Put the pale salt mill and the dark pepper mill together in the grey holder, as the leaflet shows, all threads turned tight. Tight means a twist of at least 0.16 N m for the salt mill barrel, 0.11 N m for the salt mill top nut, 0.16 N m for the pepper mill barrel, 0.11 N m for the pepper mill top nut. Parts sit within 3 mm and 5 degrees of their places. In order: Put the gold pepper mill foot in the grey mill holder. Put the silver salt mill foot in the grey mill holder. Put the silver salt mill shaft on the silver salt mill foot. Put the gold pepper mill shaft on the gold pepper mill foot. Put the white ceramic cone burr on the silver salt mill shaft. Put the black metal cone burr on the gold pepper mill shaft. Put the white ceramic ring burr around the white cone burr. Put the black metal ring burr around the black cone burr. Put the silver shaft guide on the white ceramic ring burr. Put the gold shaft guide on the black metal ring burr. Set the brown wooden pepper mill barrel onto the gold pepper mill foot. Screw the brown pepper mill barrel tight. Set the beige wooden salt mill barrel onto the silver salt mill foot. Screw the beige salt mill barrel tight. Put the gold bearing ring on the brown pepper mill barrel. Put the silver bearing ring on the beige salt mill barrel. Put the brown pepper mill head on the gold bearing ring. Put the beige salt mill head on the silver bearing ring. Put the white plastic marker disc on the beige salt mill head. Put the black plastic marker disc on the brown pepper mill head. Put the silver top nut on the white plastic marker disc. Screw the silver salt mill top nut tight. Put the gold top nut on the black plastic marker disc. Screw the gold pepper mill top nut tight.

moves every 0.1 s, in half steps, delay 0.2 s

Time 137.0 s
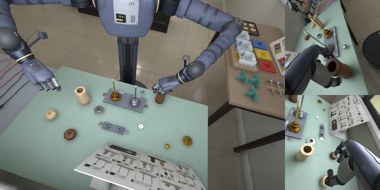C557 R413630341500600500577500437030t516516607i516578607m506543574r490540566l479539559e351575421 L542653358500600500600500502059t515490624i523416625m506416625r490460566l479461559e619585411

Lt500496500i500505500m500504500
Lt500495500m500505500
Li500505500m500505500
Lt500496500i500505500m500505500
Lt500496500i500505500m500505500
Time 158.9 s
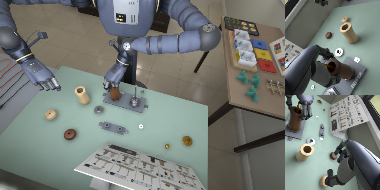C557 R413630341500600500577500437030t516516607i516578607m506543574r490540566l479539559e351575421 L475646359501600500574500567044t516484624i524425625m506424625r490460559l479460554e567572364

L500500500502550502500r499499498l500499498
L500500500502542500500
L500500498500540500500e484476502
L500500496500540500500r500498499e512530498
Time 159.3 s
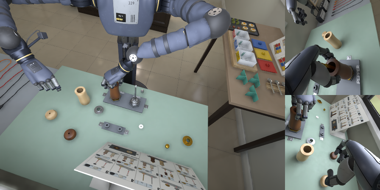C557 R413630341500600500577500437030t516516607i516578607m506543574r490540566l479539559e351575421 L475646359500600500597500524044t515484624i524425625m506424625r490459557l478459552e569559366

L500500498500548500500e534580496
Re500492500 L500500498500556500500e530608496
L500500500500560502500e514612498
L500500500500570500500e492602498
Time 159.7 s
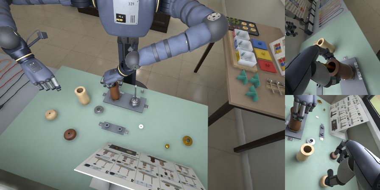C557 R413630341500600500577500437030t516516607i516578607m506543574r490540566l479539559e351576421 L475646359501600500600499492044t515484624i524425625m507424625r490457556l478458551e569563366

L500500500500588500500
L498500500500604500500
L498500498500608500500
L498500500500610500500e398506483
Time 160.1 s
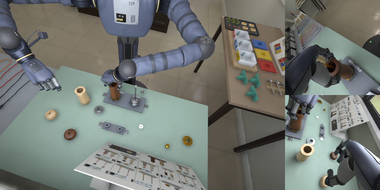C557 R413629341500600500577500437030t516516607i516578607m506543574r490540566l479539559e351575421 L475646359500600500579500439044t516484624i524425625m507424625r490457556l478458551e568584365

L498500500500610498500
L500500500498608498500e396488493
L498500502498608498500
L500500500498610498500e410478503
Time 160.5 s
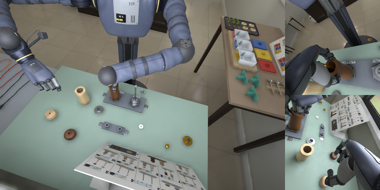C557 R413630341500600500577500437030t516516607i516578607m506543574r490540566l479539559e351575421 L475646358499600500512501401044t516484624i524425625m507424625r490457556l478458551e548587361

L500500500498610498500
L500500498498588498500
L500500500498548498500
hold
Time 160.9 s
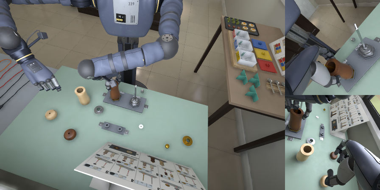C557 R413630341500600500577500437030t516516607i516578607m506543574r490540566l479539559e351575421 L475646359499600501439500421044t516484624i524425625m507424625r490457556l478458551e531584362

hold
hold
hold
hold
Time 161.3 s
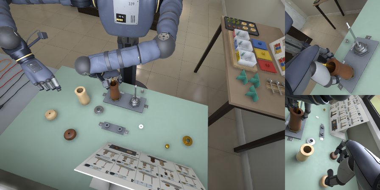C557 R413630341500600500577500437030t516516607i516578607m506543574r490540566l479539559e351575421 L475646359500600500429500429044t516484624i524425625m507424625r490457556l478458551e528583362

Lt500485498i499507499m500508498
L500500500500498500500t500496500i500502500m500502500
Lt500501500i500499500m500499500
L500500500500498500500t500502500i500498500m500498500
L500500500500498500500t500503500i500496500m500497500
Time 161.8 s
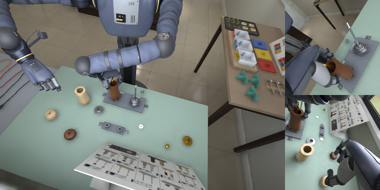C557 R413630341500600500577500437030t516516607i516578607m506543574r490540566l479539559e351575421 L475646359500600500430500429045t516485624i524425625m507424625r490457556l478458551e528583362

L500500500500490500500t500504500i500495500m500495500
L500500500500454500500i500494500m500495500r500501502l500501501e520504496
L500500500500414500500r500502506l501502505
L502500498500396500500i500498500r500502505l500502504e572516495
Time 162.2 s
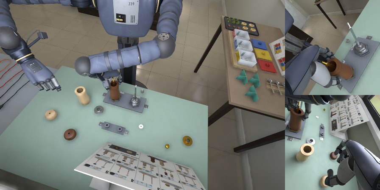C557 R413630341500600500577500437030t516516607i516578607m506543574r490540566l479539559e351575421 L475646359500600500432500427052t516488624i524421625m507421625r490457556l478458551e528583362

L504500498500392500500t499500500r500502504l500501503
L502500500500392500500r500502504l500501505e592510499
L502500502500392502500
L502498500500392502500r500500502e606502511
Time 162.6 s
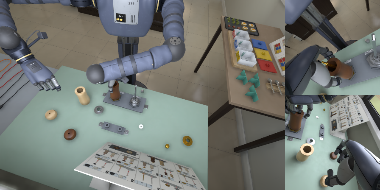C557 R413630341500600500577500437030t516516607i516578607m506543574r490540566l479539559e351574421 L475646358500600500495500400058t516490624i524417625m507417625r490459561l478460555e541586361

L502498500500392502500r500500502
L502500500500394500500r500499501e592480519
L500500502500398500500r500499501
L498498502498414502500r500499501e548440511
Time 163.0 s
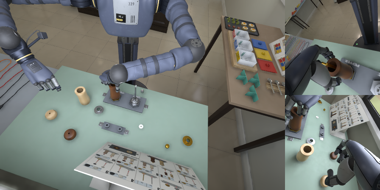C557 R413630341500600500577500437030t516516607i516578607m506543574r490540566l479539559e351575421 L475646358501600500560500420058t515490624i524417625m507417625r490461564l478461559e562587363

L498498502498432502500e520418504
L500498500500444502500e498398502
L500498500500448502500e476396502
L502500500500452500500e464404504
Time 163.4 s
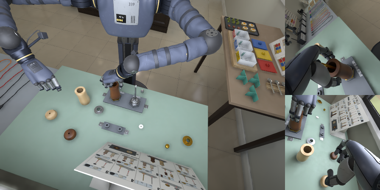C557 R413630341500600500577500437030t516516607i516578607m506543574r490540566l479539559e351575421 L475646358501600500598499481058t515490624i524417625m507417625r490460566l478461559e572575365

L502500502500456500500
L502500502500458500500
L500500502500458500500
L500500498500456500500
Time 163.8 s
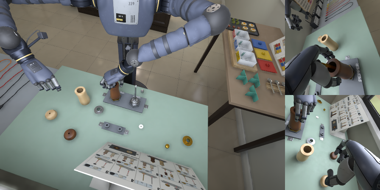C557 R413630341500600500577500437030t516516607i516578607m506543574r490540566l479539559e351575421 L475646358501600500599499516058t515490624i524417625m507417625r490460566l478461559e566556366

L500500498500440500500
L500500500500416500500e488562490
L498498500498400500500
L498498500498394500500e432544479
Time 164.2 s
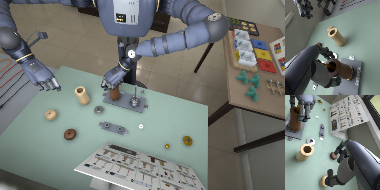C557 R413630341500600500577500437030t516516607i516578607m506543574r490540566l479539559e351575421 L475646359501600500587499550058t515490624i524417625m507417625r490460566l478461559e570565365

L498500500500392500500
L500502500500390500500e400534485
L500502502500390498500
L500500502500392496500e404528497
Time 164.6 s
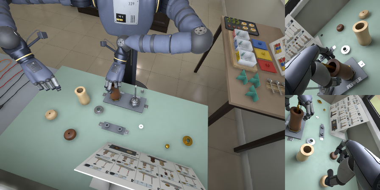C557 R413629341500600500577500437030t516516607i516578607m506543574r490540566l479539559e351575421 L475645358499600500529500596058t515490624i524417625m507417625r490460566l478461559e558576362

L500500504500420496500e424508501
L500500502500462498500
hold
hold
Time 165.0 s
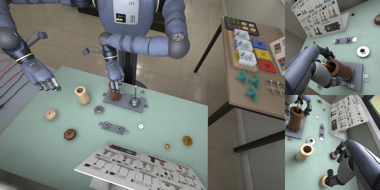C557 R413630341500600500577500437030t516516607i516578607m506543574r490540566l479539559e351575421 L474646358499600500458500591058t515490624i524417625m507417625r490460566l478461559e540581361

L502500502
Lt500499500i500501500m500501500
Lt500495500i500505500m500505500
L500500500500502498500
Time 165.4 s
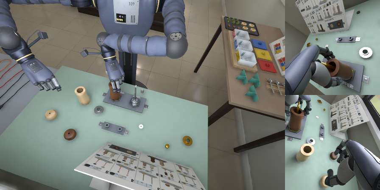C557 R413630341500600500577500437030t516516607i516578607m506543574r490540566l479539559e351575421 L475646358500600500454500589058t515490624i524417625m507417625r490460566l478461559e539581361

Lt500495500i500505500m500505500
L500500500500502500500t500496500i500505500m500505500
Lt500496500i500505500m500502500
L500500502500504500500t500501500i500501500m499500500
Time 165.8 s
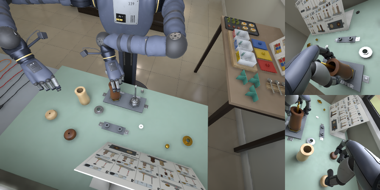C557 R413630341500600500577500437030t516516607i516578607m506543574r490540566l479539559e351575421 L475646358501600500455500589049t515485624i524421625m507421625r490460566l478461559e538581361

Lt501493499i499503500m500504499r500500499
L500500500500502500500t501485498i499506499m500508498r500500497l501499498
L500500500500528500500t501479496i499510498m500511497e518482498
L500500500500572500500t501481496r500500497l501499497
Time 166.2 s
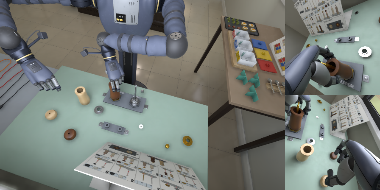C557 R413630341500600500577500437030t516516607i516578607m506543574r490540566l479539559e351575421 L475646359500600500457500590047t515485624i524423625m506422626r490460566l478461559e539580361

L502500500500600502500t501480496i499511498m500512497r500500497e582454501
L502500500500606502500l500500498
L502500500500608500500r500500497l500500498
L500500500500608500500l500500498e586466519
